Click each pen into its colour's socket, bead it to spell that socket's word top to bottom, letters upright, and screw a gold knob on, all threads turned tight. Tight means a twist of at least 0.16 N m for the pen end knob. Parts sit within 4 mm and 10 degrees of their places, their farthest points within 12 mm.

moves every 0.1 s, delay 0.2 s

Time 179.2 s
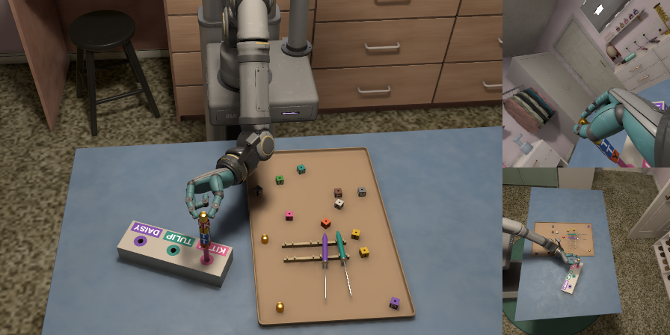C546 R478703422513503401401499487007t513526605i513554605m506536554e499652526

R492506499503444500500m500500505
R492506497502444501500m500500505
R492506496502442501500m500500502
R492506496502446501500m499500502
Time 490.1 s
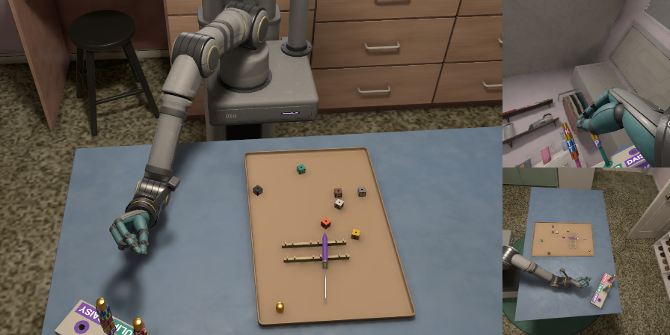C546 R451708404547494412422449463000t512536604i514545606m505537557e469682514

hold
hold
hold
hold
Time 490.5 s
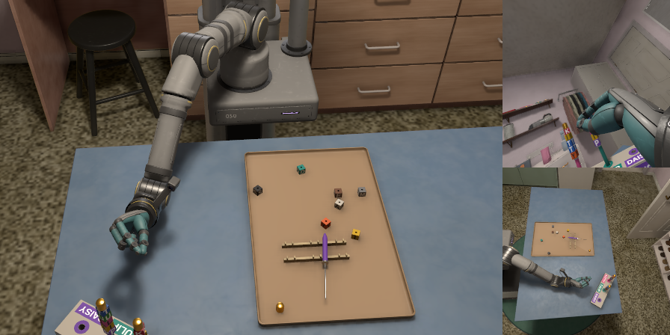C546 R451708404547494412422449463000t512536604i514545606m505537557e469682514

hold
hold
R501499499500501500500
R504494497499503501500
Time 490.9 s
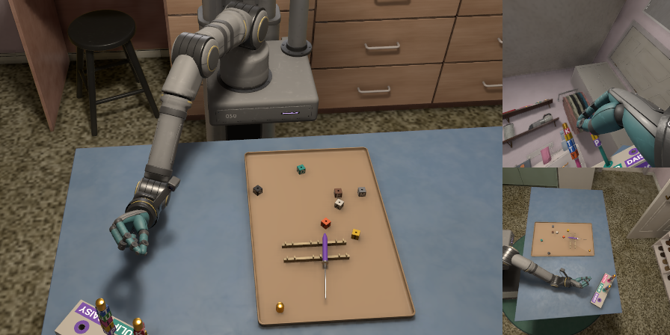C546 R451708404547494412422449463000t512536604i514545606m505537557e469682514

R509486494498506501500
R514478492497509501500
R519470490497513501500
R526465489499516501500t500503498
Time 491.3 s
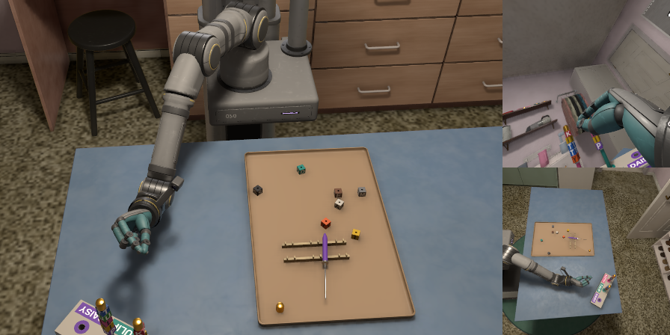C546 R453704403542493410421448467000t512536604i514545606m505537557e471680514

R533461489501518501500e530470502
R541461491504519500500i500498499
R550463495508520498500
R559468500513519497500
